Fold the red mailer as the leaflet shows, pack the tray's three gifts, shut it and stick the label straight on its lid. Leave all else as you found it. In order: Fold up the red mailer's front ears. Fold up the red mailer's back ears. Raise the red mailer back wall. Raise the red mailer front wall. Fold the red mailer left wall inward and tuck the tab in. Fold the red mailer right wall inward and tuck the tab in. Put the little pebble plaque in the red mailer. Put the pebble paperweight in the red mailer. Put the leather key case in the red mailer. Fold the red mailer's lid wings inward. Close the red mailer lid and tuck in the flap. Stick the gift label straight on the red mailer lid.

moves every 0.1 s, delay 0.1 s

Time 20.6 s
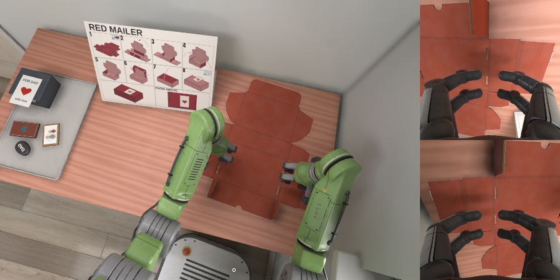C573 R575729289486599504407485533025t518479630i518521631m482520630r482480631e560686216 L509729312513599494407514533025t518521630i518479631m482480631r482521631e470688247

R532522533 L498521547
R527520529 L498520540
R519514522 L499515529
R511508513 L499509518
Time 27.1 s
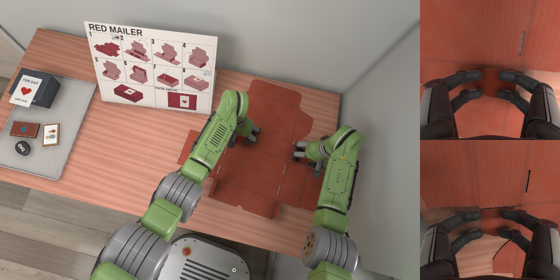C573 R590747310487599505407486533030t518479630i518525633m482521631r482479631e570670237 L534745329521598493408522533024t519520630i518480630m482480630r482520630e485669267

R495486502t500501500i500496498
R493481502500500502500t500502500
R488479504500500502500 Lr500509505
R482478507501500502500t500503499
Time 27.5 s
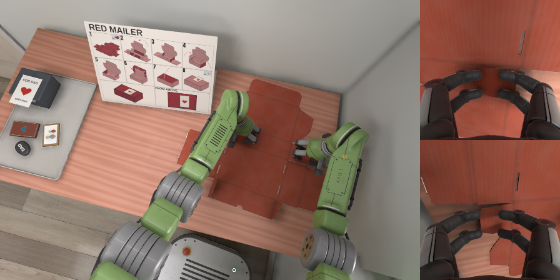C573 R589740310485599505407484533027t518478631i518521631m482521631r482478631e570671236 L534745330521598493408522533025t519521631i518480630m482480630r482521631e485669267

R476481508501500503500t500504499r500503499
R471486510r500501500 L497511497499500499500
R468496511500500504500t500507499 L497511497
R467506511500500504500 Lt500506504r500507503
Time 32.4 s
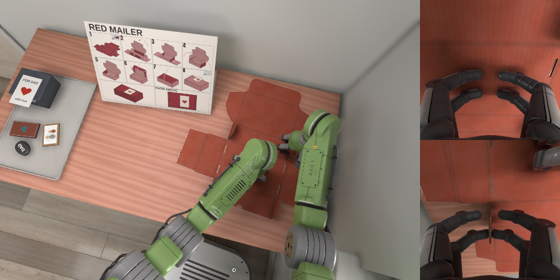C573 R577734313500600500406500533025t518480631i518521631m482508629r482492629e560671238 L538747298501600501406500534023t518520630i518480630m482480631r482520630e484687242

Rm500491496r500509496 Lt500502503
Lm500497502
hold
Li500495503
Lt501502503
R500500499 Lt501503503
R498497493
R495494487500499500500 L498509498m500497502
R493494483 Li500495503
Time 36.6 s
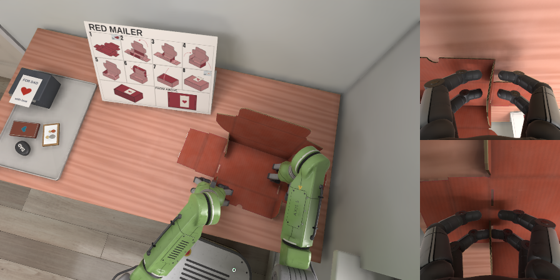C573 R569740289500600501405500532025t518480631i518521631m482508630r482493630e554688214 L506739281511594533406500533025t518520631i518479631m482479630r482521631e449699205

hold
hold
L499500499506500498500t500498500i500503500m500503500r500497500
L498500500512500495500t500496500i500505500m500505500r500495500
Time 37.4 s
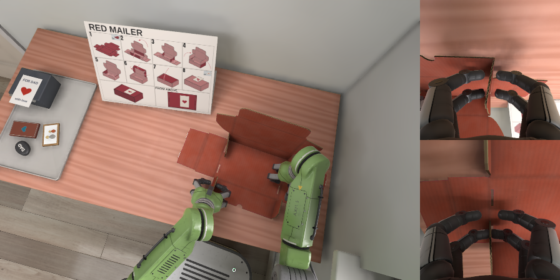C573 R569740289500600501405500532025t518480631i518521631m482508630r482493630e554688214 L506739281517585550405500533016t518516631i518485631m482484630r482516631e441698197

L498500500515501494500t500497500i500505500m500505500r500495500
L498500500515501495500t500496500i500505500m500505500r500495500
L499500500515500495500t500496500i500505500m500505500r500495500
L499500500515500494500t500496500i500505500m500505500r500495500
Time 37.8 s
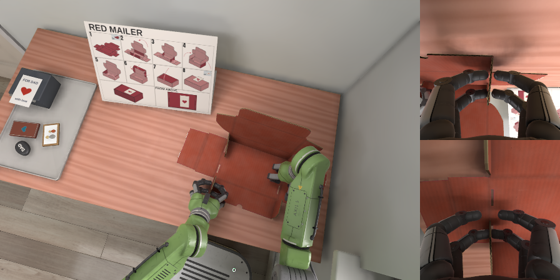C573 R569740289500600501405500532025t518480631i518521631m482508630r482493630e554688214 L506738282523570567406500533006t518513631i518490631m482490631r482510631e431695191

L499500500515500494500t500496500i500504500m500501500r500499500
L499500500513501495500t500498499i500500499m500500499r500500499
L500498502504501499500t500496497i500508495m500510494r500490494
L501496504494500502500t500491492i500517488m500518487r500482487
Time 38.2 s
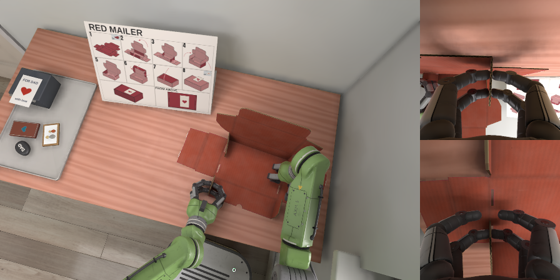C573 R569740289500600501405500532025t518480631i518521631m482508630r482493630e554688214 L505738283529553580406500534000t518509631i518493631m482492631r482509632e425693190

L502494507485499505500t500487490i500522483m500523483r500477483
L503493508480499508500i500521484
L505493509477501508500m500521484
L505493509475501508500
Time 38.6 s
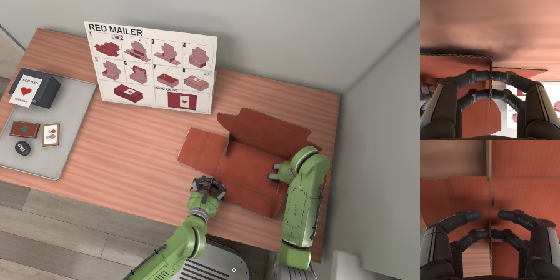C573 R569740289500600501405500532025t518480631i518521631m482508630r482493630e554688214 L506736286524568569406500533000t518508630i518494630m482493630r482508630e433695191

L505494510475502506500
L505496510474502504500m500521485
L505497510474503502500
L505498510474503500500
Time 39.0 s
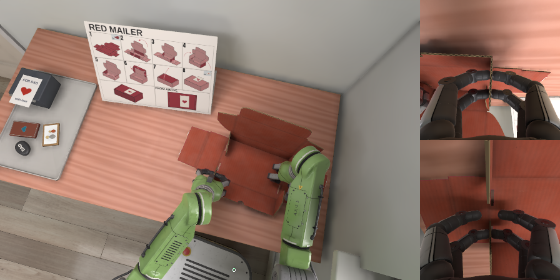C573 R569740289500600501405500532025t518480631i518521631m482508630r482493630e554688214 L507735289519590540407504535000t518508630i518494631m482493630r482508630e450699205

L505500510473502498500
L505501510473502498500
L505502509474501498500
L505504509474500498500i500522482r500478486
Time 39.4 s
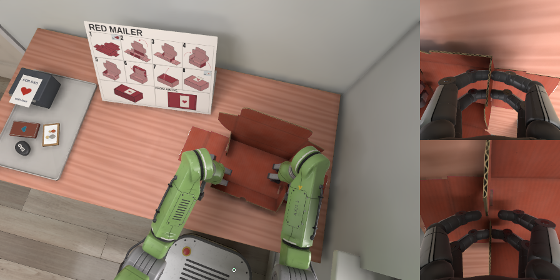C573 R569740289500600501405500533025t518480631i518521631m482508630r482493630e554688214 L509734293522597504408519535000t518508630i518494631m482493630r482508629e462696225

L505505509473500498500
L505507509473499498500
L504508508474498499500
L504509506475497500500
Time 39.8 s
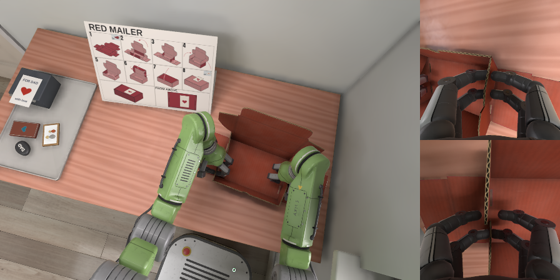C573 R569740289500600501405500533025t518480631i518521631m482508630r482493630e554688214 L511735297524592469409533524000t518508629i518493631m482492631r482508629e468688246

L503508504478497501500t501488493i500524481m500523483
L502507502483498501500
L501505499491499500500
hold
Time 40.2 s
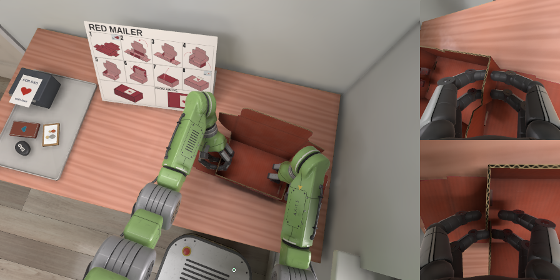C573 R569740289500600501405500533025t518480631i518521631m482508630r482493630e554689214 L512737300525578443407537510000t519508628i518492631m482492631r482508629e472677263

L500502495
Lt499489494i500525479m500524481r500478487
hold
Rt500499502i500498501
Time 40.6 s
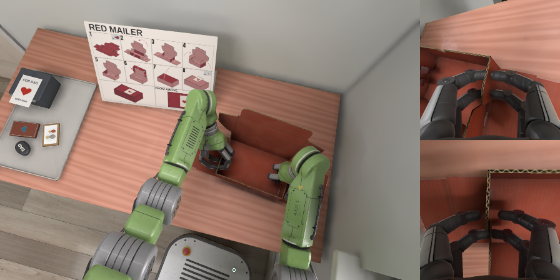C573 R569740289500600501405500533025t518480631i518521631m482508630r482493630e554689214 L512737300525577441407537509000t518508628i518492632m482492631r482508629e472676264

Rt500508506i500494502
Rt500507507i500492499
Rt500509505i500491498
Rt500511501i500490496 Lt500490495i500525478r500478488
Rt500509501i500491497
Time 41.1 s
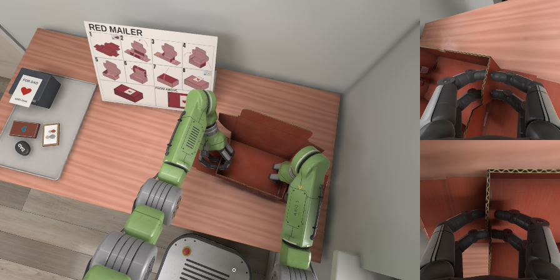C573 R569740289500600501405500533011t519486638i518513631m482508630r482493630e554689214 L512737300525577441407537509000t518508628i518492632m482492631r482508629e472676264

Ri500491497
Rt500505499i500491497
hold
Lt500490496i500525477m500524480
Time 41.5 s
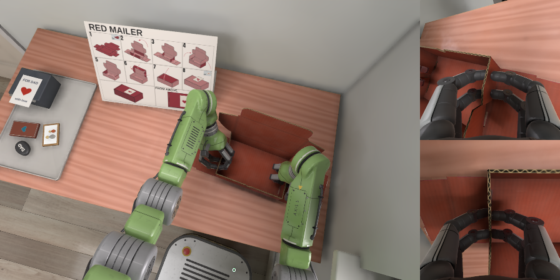C573 R569740289500600501405500533000t519493640i518507630m482508630r482493630e554689214 L512737300525577442407536509000t518508628i518492632m482492632r482508629e472676264

Rt500505497
Rt500506495
Rt500507495
Rt500508495 Li500525480m500523481r500480489
R500502499500501500500t499510494 Lt500496499i500514491m500513492r500489496
R502503499500503500500t499512493 L500502496500500499500t500501500i500501500m500501500r500499500
R502504499499503501500 L500501496501500499500i500499500m500499500r500501500
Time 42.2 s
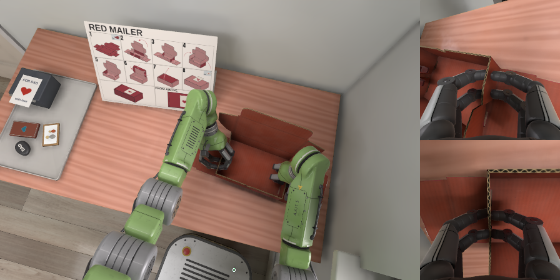C573 R569740289500600501406500534000t518493639i518507630m482508630r482493630e554689214 L512737300525577442407537509000t518508629i518492632m482491632r482509630e472676264

R502505499 L499500496501500500500t500502500
R501505499500500500500 L499498498504501500500t500503500i500498499m500498499r500502500
L500494500508501500500t500504500i500497499m500497499r500503500
L501488501515502501500t500509501i500489498m500490499r500509500
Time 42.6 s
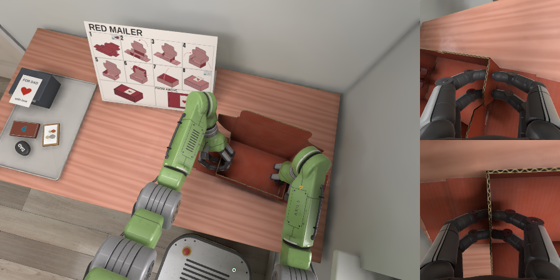C573 R569741289500600501407500536000t518494638i518508630m482508630r482493630e554689214 L512737300524580445408536512005t518511629i518489632m482490632r482510630e472678262

L502484502522504502500t500514502i500485499m500486499r500514500
L502480503527505503500t500514502i500485500m500485500r500514501
L501478504530505503500t500509501i500491500m500490500r500510501
R501505499500501502500 L490482511525504503500
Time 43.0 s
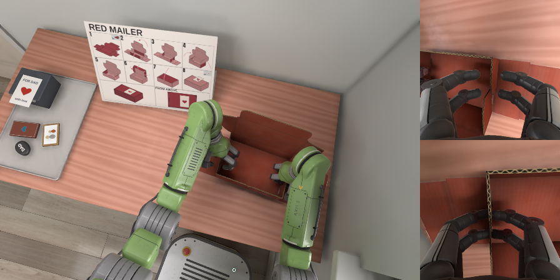C573 R569741289500600501406500535000t518495638i518508630m482508630r482493630e554689214 L513730302519595475408526528034t518525631i518475631m482475631r482524630e471685250

R501505499501501505500 L473490523515503503500
R501504499502500508500 L460499533507502502500
R501504499503500509500 L454505537502500502500
R501504499503500509500 L457514532500500500500
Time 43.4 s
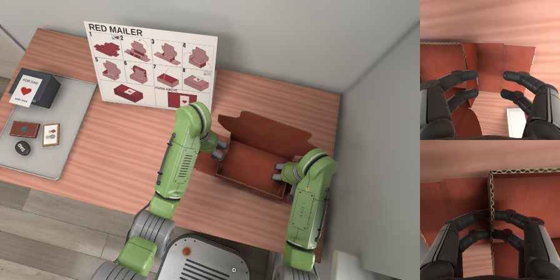C573 R569741289492600503407491536000t518495638i518509630m482508630r482493629e555689214 L500727313515599495408516536039t518528631i518473631m482472631r482527631e467687246

R501504499503500508500 L464525522499500497500
R502504499503500508500 L474528513499500497500
R502504499503500509500 L484522506499500497500
R501504499503500507500 L492513503
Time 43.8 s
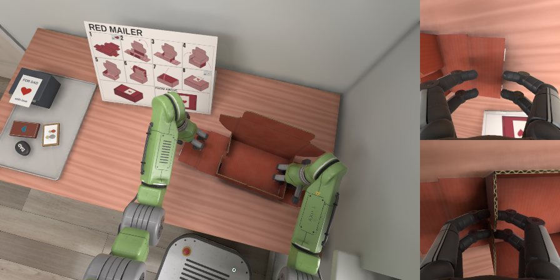C573 R569741289480598508409479535000t517495638i518510631m482508630r482493629e558689212 L486736322518598493409520536039t518528631i518473631m482472631r482527631e461687251

hold
Rt501500502
Rt502501501 L501500499
Rt503503499 L500500499
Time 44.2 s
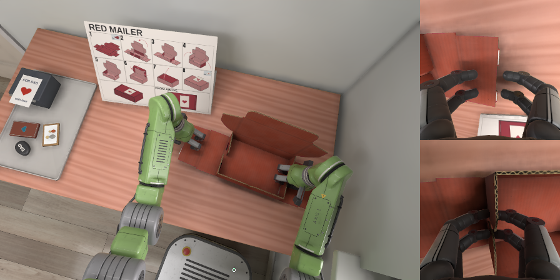C573 R569741289477597510410475534000t518494639i518510631m482508630r482493629e559690211 L484739323519598493409521536039t518528631i518473631m482472631r482527631e460687252

Rt502507496
Rt501508495
Rt500509495
L501502498499499498500t500502500i500498500m500498500r500502500
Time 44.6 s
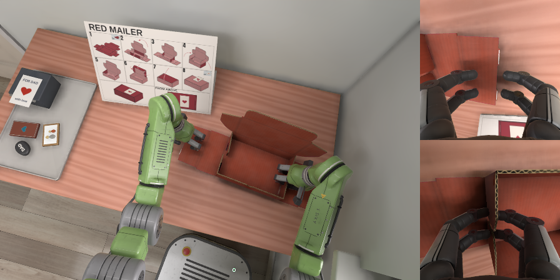C573 R569741289477597510410475534000t520493639i518509631m482509630r482493629e559690211 L484739322519598493409521536039t518528631i518473631m482472631r482527631e460687251

L502508496498498495500
L505509494498499494500r500502500
L510505493
L511499495500500499500
